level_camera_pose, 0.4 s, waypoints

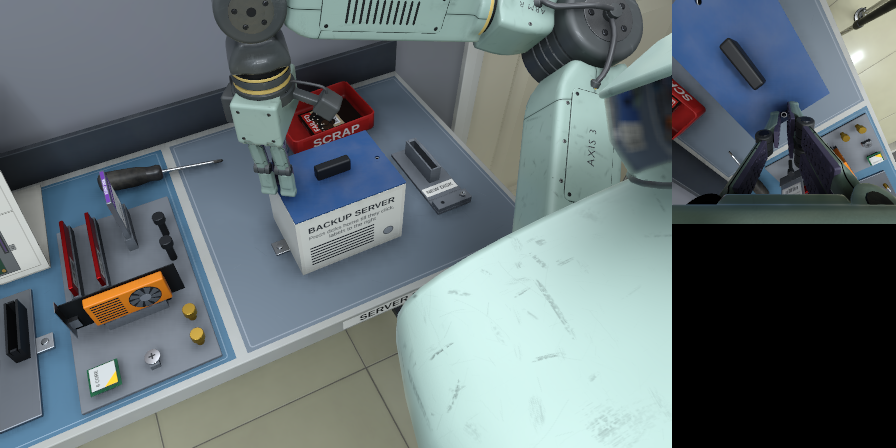R -93 476 479, 0 100 0, -19 0 -98, 7. Camera 611, -3 77 64, 100 4 0
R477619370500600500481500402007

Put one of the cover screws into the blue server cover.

R478619371500600500408500462000
